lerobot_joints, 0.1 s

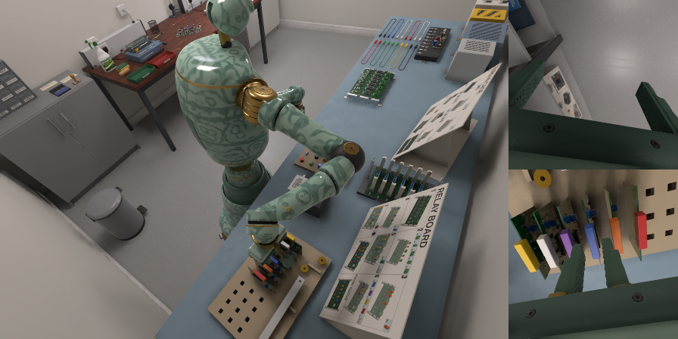R joints 78 61 109 111 64 111 -145, -105 -590 949, -1 -1 -100, -91 -42 2, 22. L joints 14 -3 -22 91 42 -122 65, 398 105 706, 0 0 -100, 0 100 0, 110. Torso joints 326. Base. Camera -166 -869 1697, 16 62 -77, 89 -42 -15
{"right_j1.pos": 77.8, "right_j2.pos": 61.3, "right_j3.pos": 109.2, "right_j4.pos": 111.2, "right_j5.pos": 64.0, "right_j6.pos": 110.6, "right_j7.pos": -144.7, "right_grip.pos": 20, "left_j1.pos": 14.4, "left_j2.pos": -2.7, "left_j3.pos": -22.3, "left_j4.pos": 91.2, "left_j5.pos": 42.4, "left_j6.pos": -122.3, "left_j7.pos": 64.8, "left_grip.pos": 100, "t1.pos": 326.1, "forward.pos": 0.0, "left.pos": 0.0, "turn_left.pos": 0.0}

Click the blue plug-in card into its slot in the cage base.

{"right_j1.pos": 76.6, "right_j2.pos": 60.9, "right_j3.pos": 112.5, "right_j4.pos": 110.6, "right_j5.pos": 66.8, "right_j6.pos": 107.4, "right_j7.pos": -142.9, "right_grip.pos": 20, "left_j1.pos": 14.4, "left_j2.pos": -2.7, "left_j3.pos": -22.3, "left_j4.pos": 91.2, "left_j5.pos": 42.4, "left_j6.pos": -122.3, "left_j7.pos": 64.7, "left_grip.pos": 100, "t1.pos": 326.1, "forward.pos": 0.1, "left.pos": 0.0, "turn_left.pos": 0.0}
